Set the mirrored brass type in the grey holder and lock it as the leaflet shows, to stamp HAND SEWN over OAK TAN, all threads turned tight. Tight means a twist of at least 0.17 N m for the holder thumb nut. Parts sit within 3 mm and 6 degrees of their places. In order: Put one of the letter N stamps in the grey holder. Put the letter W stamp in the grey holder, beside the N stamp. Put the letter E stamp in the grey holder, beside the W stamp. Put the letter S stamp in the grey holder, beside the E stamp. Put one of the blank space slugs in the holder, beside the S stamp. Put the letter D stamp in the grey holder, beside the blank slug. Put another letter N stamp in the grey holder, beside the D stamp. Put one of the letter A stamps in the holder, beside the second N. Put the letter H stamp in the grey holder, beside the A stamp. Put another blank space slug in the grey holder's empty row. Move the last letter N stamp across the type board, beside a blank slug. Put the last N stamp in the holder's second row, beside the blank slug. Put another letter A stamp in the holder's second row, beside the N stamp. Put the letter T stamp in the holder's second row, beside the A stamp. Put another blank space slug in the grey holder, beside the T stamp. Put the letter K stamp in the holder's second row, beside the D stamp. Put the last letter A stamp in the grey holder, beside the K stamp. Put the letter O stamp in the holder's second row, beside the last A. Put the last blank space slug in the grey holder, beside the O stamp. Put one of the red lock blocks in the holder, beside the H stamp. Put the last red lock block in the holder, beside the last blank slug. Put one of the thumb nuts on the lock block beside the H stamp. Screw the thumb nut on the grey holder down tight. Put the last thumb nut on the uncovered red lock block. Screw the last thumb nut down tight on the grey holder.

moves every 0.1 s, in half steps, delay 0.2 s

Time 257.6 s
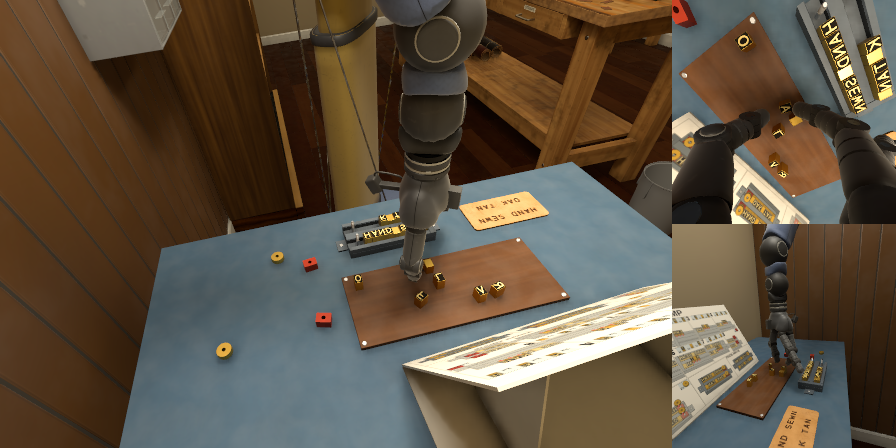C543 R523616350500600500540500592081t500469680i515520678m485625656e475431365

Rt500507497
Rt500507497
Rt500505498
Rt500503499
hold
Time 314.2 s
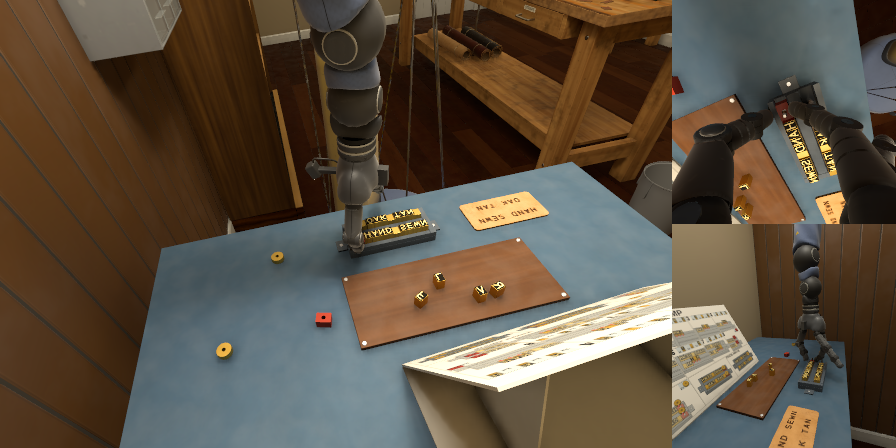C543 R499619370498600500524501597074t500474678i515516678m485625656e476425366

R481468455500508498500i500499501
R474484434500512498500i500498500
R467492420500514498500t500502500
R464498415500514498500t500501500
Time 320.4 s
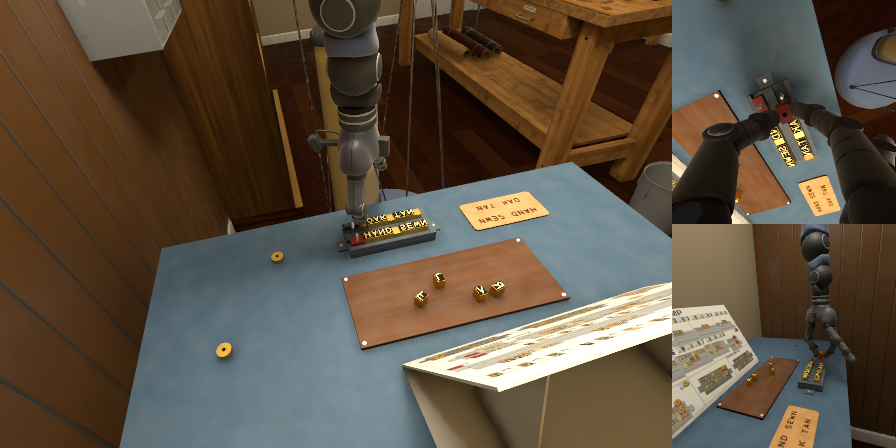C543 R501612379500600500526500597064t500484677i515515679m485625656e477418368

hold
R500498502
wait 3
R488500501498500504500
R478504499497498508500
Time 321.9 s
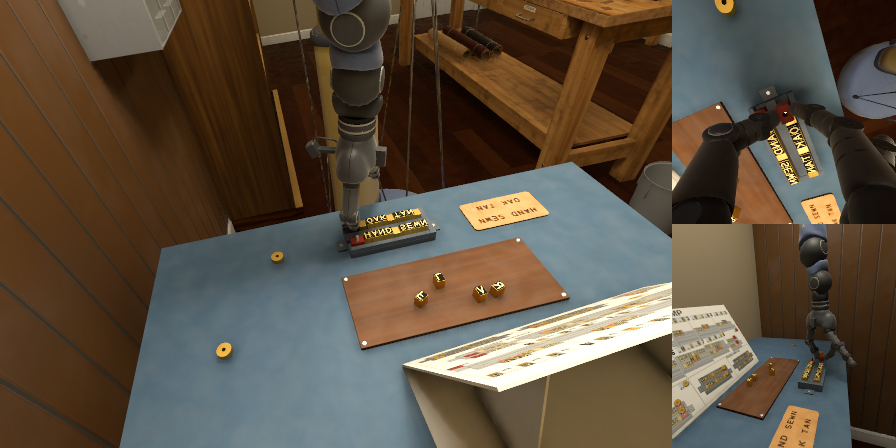C543 R497616379493600499525502597064t500484677i515516679m485625656e477423366

R500510504500500496500
R498514502501500492500
R496508502501500492500
hold
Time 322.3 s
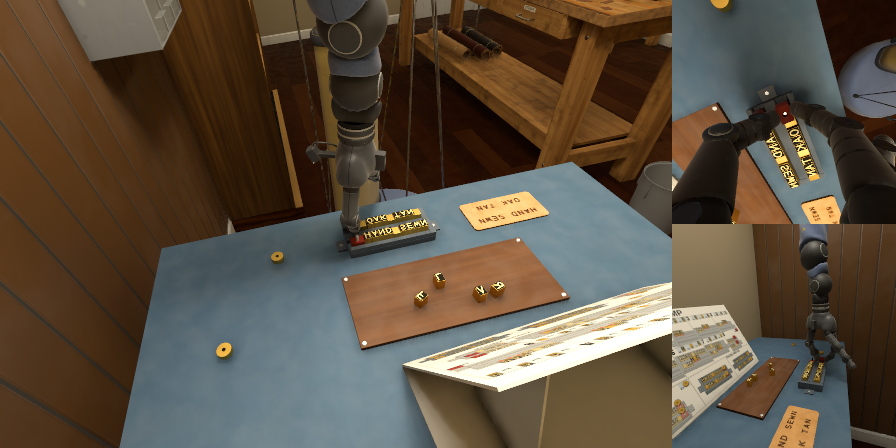C543 R497618379495600500525502597064t500484677i515516679m485625656e477425366

R500498502498500498500
R500500502
hold
hold
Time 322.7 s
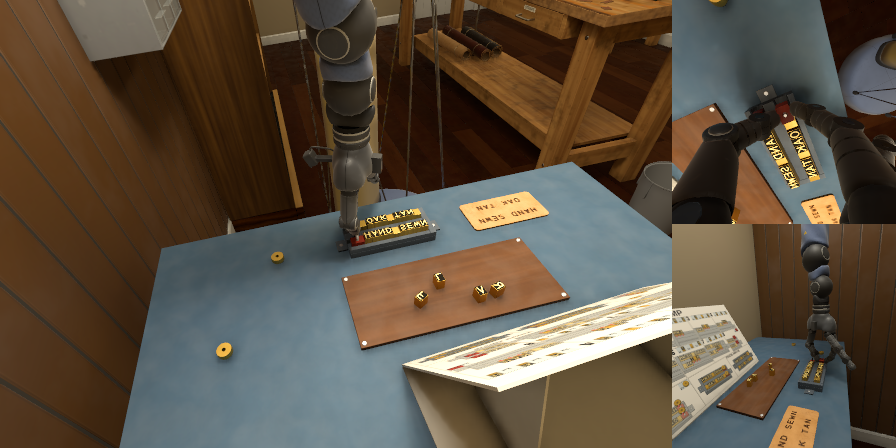C543 R497619379498600500525501597064t500484677i515516679m485625656e476426366

hold
Rt500484500i500512500
Rt500487498i500510499
Rt500489497i500509498
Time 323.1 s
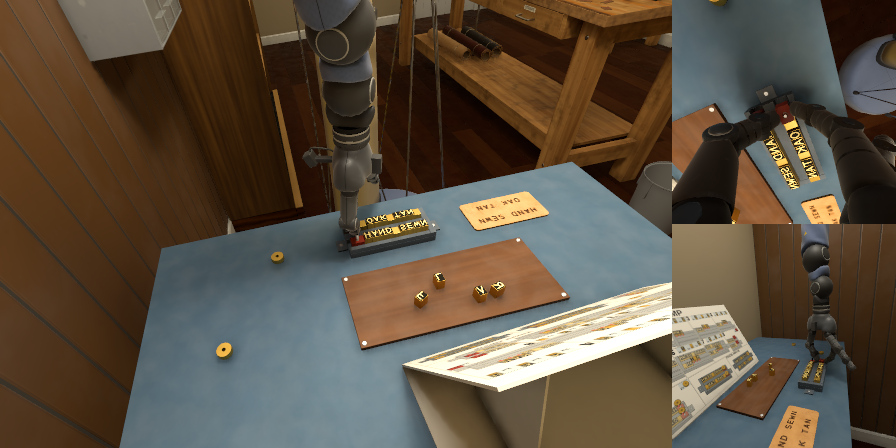C543 R497620379498600500525501597064t500484677i515516679m485625656e476426366

Rt500485499i500506500
Rt500483502i500501501
R502498498t500483505i500499502
Rt500489507
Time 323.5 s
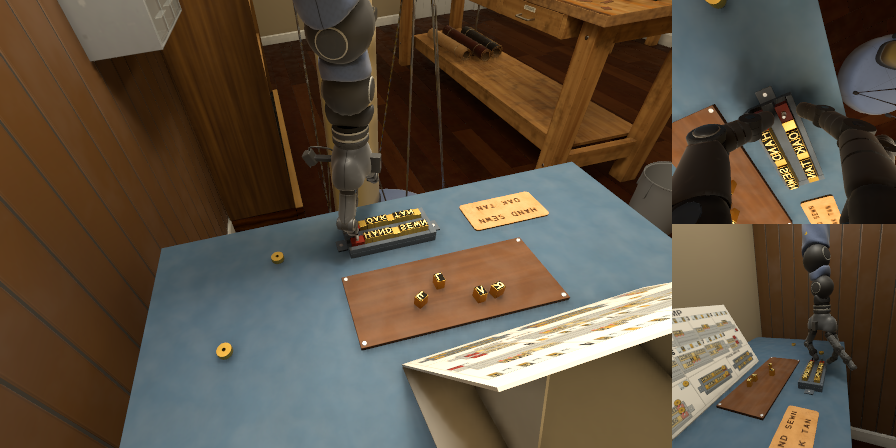C543 R497619380497600500525501597079t500474672i515526678m485625656e476426366

Rt500492506i500498500
hold
hold
hold
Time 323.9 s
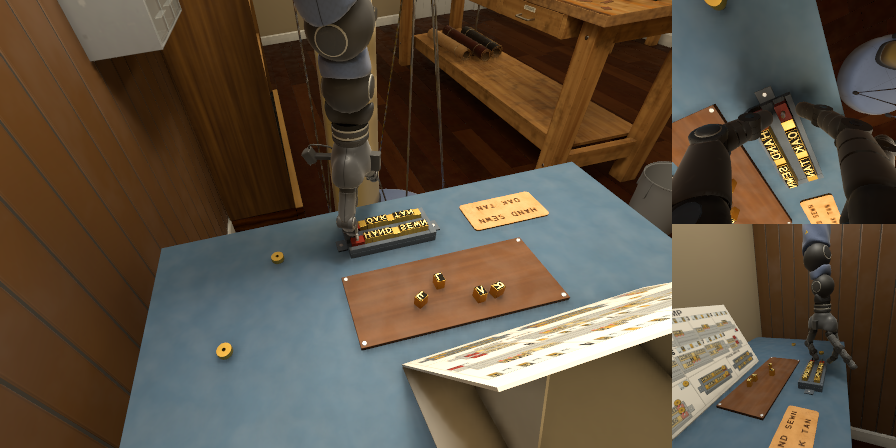C543 R497619380497600499525501597078t500474676i515524679m485625656e476426366

hold
R504488498
R500472496
R487462492500496498500t500492503
R467458492502494498500t500496502
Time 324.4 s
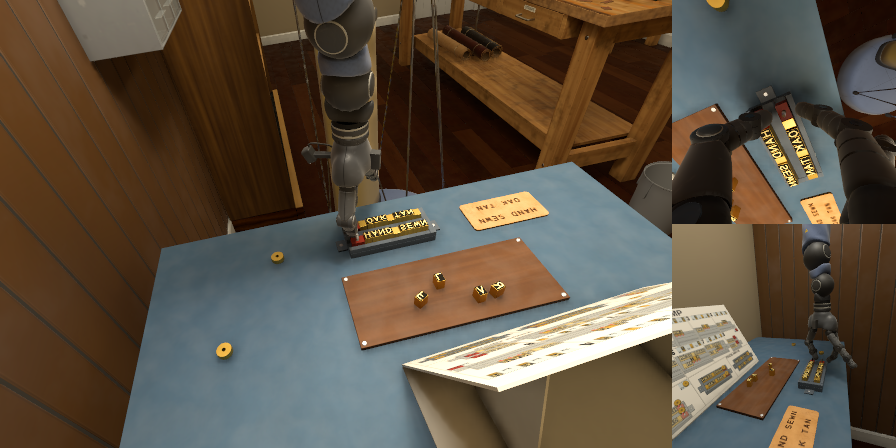C543 R497617379497600499525501597081t500471677i515524679m485625656e477425366

R439470487502490498500
R416484476500486498500
R403494472500484498500
R397498470500484498500
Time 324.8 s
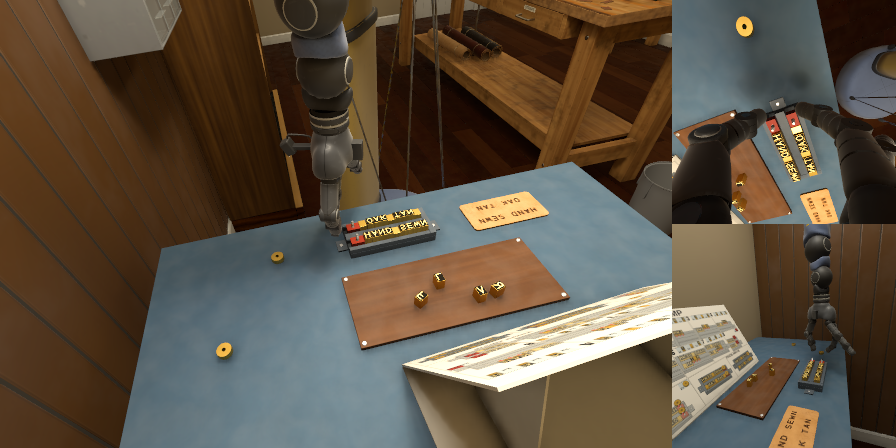C543 R487611376498600500519500598088t500465680i515524679m485625656e478415368

R403506472500484498500
R416514476498486498500
R445528485498490500500
R472538495
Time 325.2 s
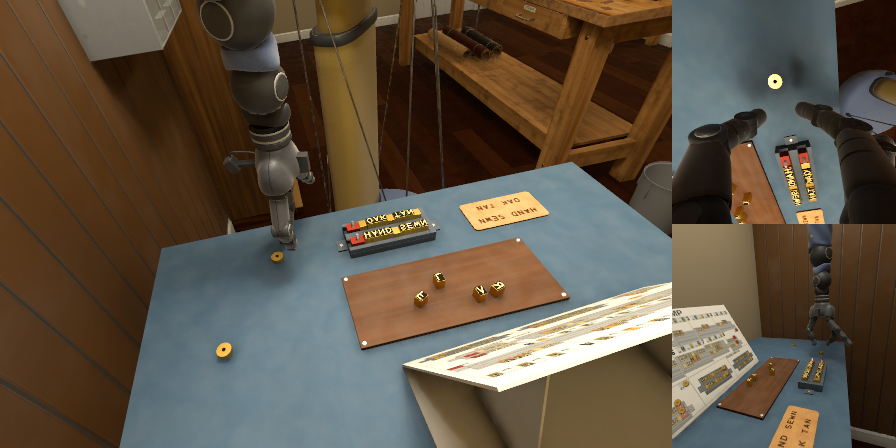C543 R466612369500600501507499600088t500465680i515524679m485625656e478415369

R490532501
R496518502
R500508504
hold
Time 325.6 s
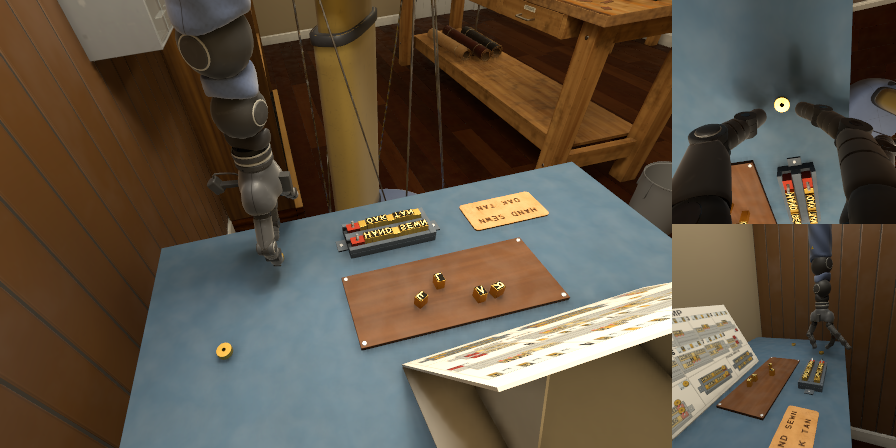C543 R460619367500600500504500600088t500465680i515524679m485625656e477422367

R500498502
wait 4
Rt500504499
Rt500508498
Rt500508497
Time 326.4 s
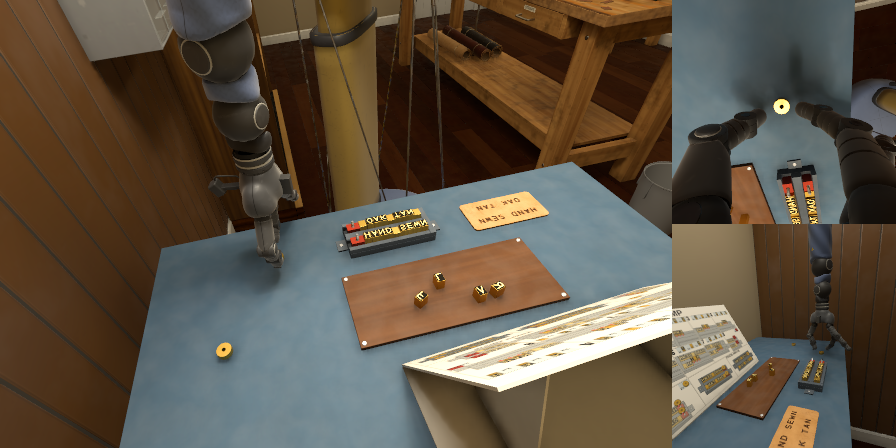C543 R460620368500600500504500600088t500465680i515524679m485625656e476424366

Rt500506498
hold
hold
hold
hold
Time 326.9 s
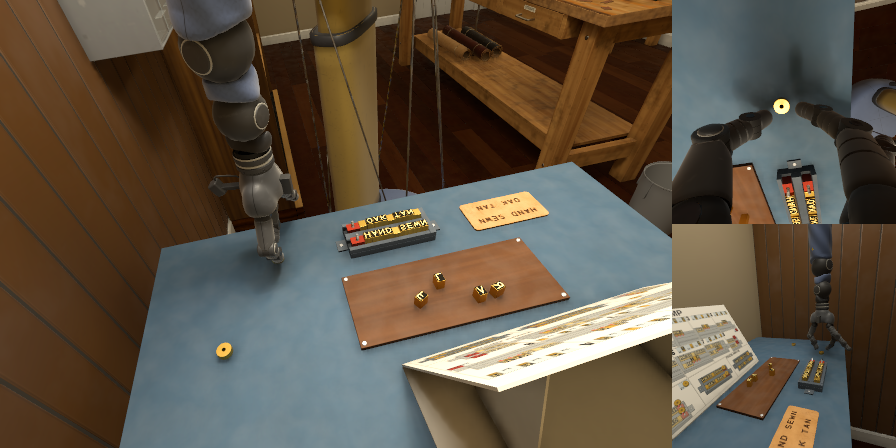C543 R460620368500600500504500600079t500473677i515524679m485625656e476424366

hold
R498500498
R497502494
R498506496
R500508500
R500512502
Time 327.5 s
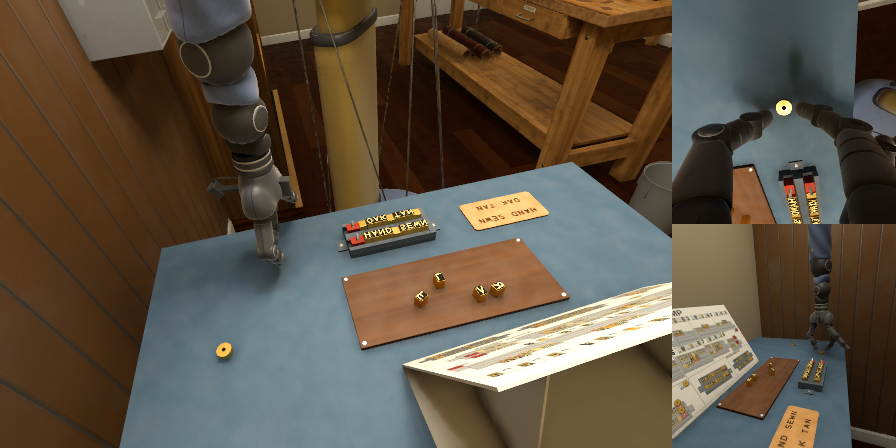C543 R460620366500600500504500600079t500474677i515524679m485625656e476424366

R500516502
R500516502
R500510502
R500504502
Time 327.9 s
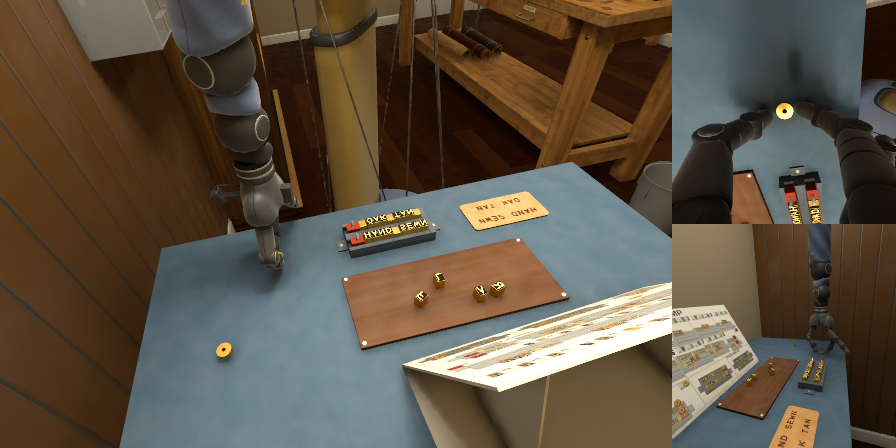C543 R460624366500600500504500600079t500474677i515524679m485625656e476427366

R500500502
hold
hold
R500498502t500506500i500495500
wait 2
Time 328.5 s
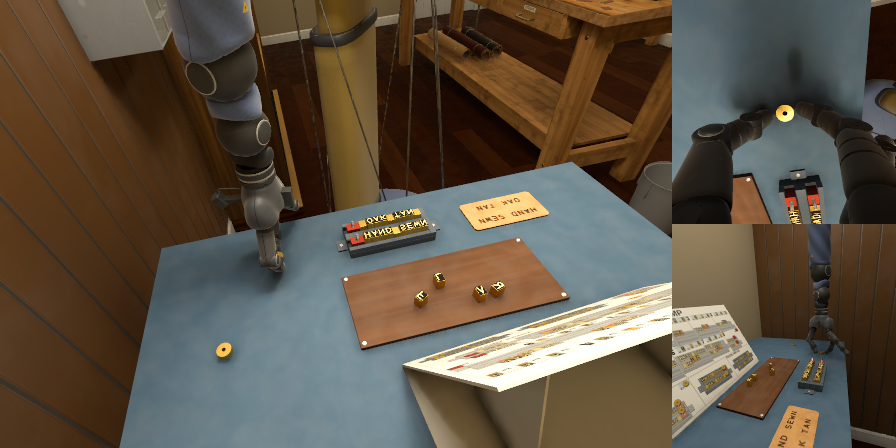C543 R460625366500600500504500600078t500474677i515524679m485625656e475429365

Ri500497499
Rt500504499i500496499
Rt500505498i500494498
Rt500507497i500493497
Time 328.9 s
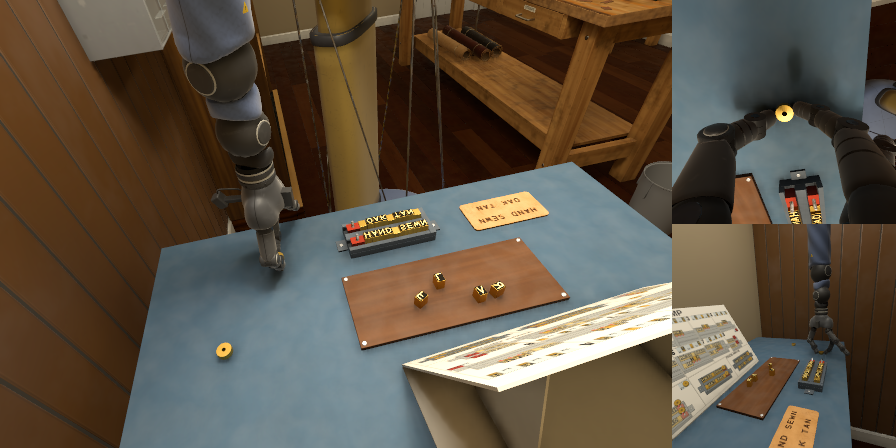C543 R460625366500600500504500600072t500478677i515520679m485625656e475429365

Rt500507496i500491496
Ri500490496
Ri500489496
hold
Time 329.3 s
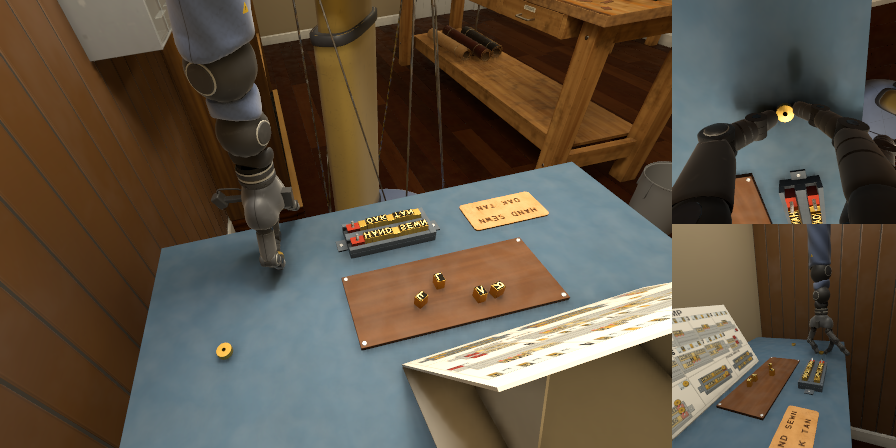C543 R460625366500600500504500600070t500481676i515520678m485625656e475429365

hold
R500484502
R502468502
R502452502
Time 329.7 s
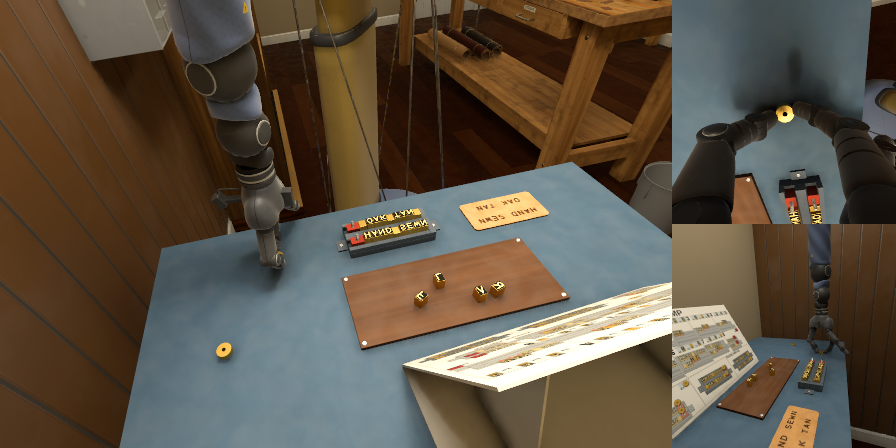C543 R460625366500600500504500600070t500480675i515520678m485625656e475429365

R507440505
R528438505
R551446508
R577464511
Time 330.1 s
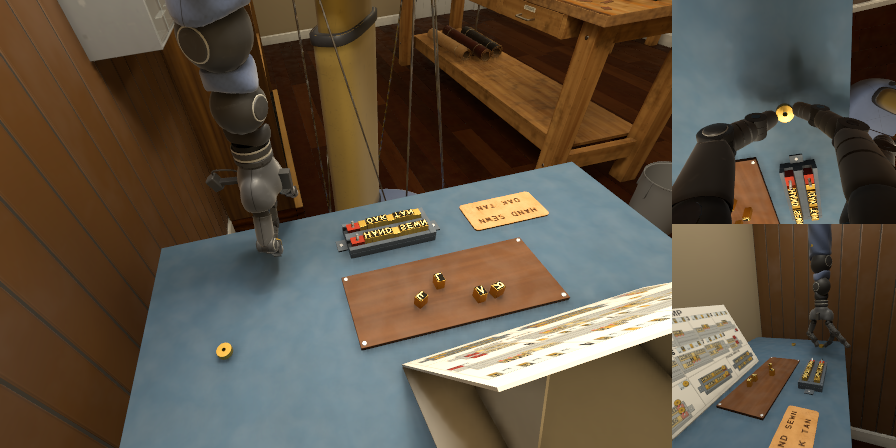C543 R461615367499600500504500600070t500480675i515520678m485625656e477420367

R591482513
R597494514
R597498514
R591498513
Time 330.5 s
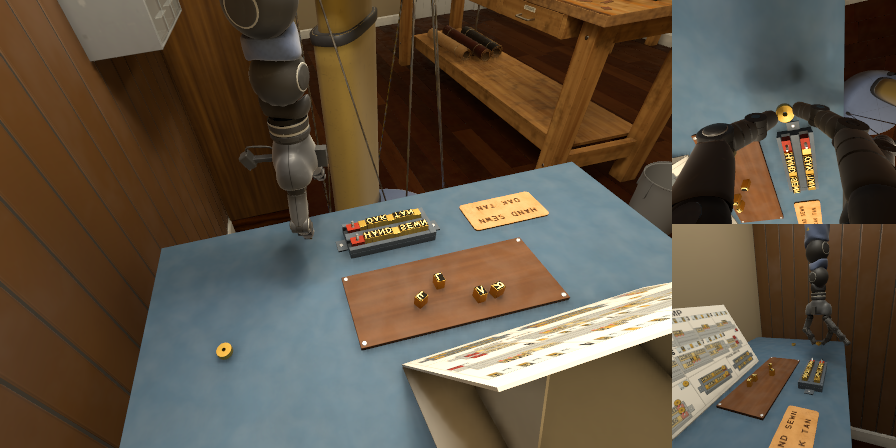C543 R479608369500600500504500600070t500480675i515520678m485625656e480412369

R583500512
R565504512
R549508510
R528512505
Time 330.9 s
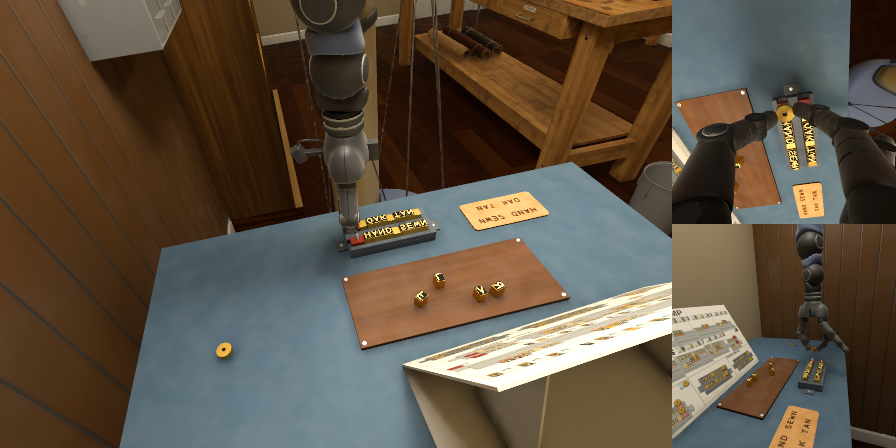C543 R498609371500600500504500600070t500480675i515520678m485625656e480413369

R510512503
R500506502
hold
R500498504
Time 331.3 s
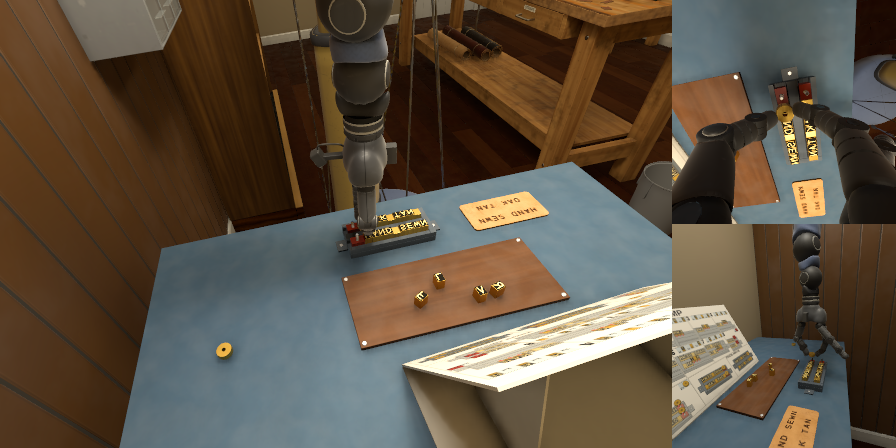C543 R503612371499600500504500600070t500480675i515520678m485625656e479418367

hold
hold
hold
R486500498
R476504495
